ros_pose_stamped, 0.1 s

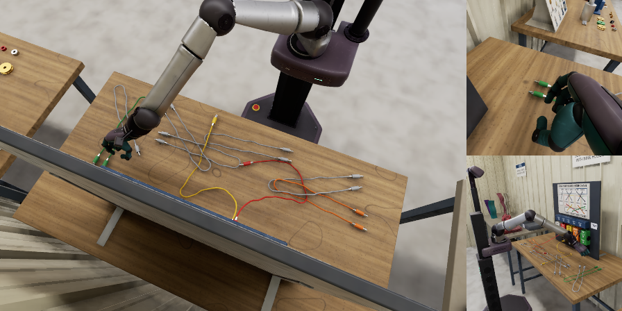R 672 -468 98, 47 1 -88, 1 -100 -1, 13, tips 17 27 106, 17 67 108, 6 43 74, -10 40 66, -21 39 60. Base. Camera 837 43 998, -34 -14 -93, -39 92 0
pose: {position: {x: 0.6718, y: -0.4678, z: 0.0983}, orientation: {x: -0.971, y: -0.003, z: -0.240, w: 0.004}}
gripper: {position: 0.0127}
thumb: {thumb_x: 0.0171, thumb_y: 0.0272, thumb_z: 0.1060}
index: {index_x: 0.0174, index_y: 0.0665, index_z: 0.1080}
middle: {middle_x: 0.0061, middle_y: 0.0433, middle_z: 0.0740}
ring: {ring_x: -0.0098, ring_y: 0.0405, ring_z: 0.0656}
little: {little_x: -0.0214, little_y: 0.0389, little_z: 0.0597}
base: {forward: 0.0000, left: 0.0000, turn_left: 0.000}

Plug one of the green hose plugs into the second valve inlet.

pose: {position: {x: 0.6733, y: -0.5295, z: 0.0814}, orientation: {x: -0.970, y: -0.005, z: -0.243, w: 0.001}}
gripper: {position: 0.0128}
thumb: {thumb_x: 0.0170, thumb_y: 0.0270, thumb_z: 0.1060}
index: {index_x: 0.0174, index_y: 0.0663, index_z: 0.1080}
middle: {middle_x: 0.0061, middle_y: 0.0436, middle_z: 0.0738}
ring: {ring_x: -0.0098, ring_y: 0.0406, ring_z: 0.0649}
little: {little_x: -0.0211, little_y: 0.0389, little_z: 0.0597}
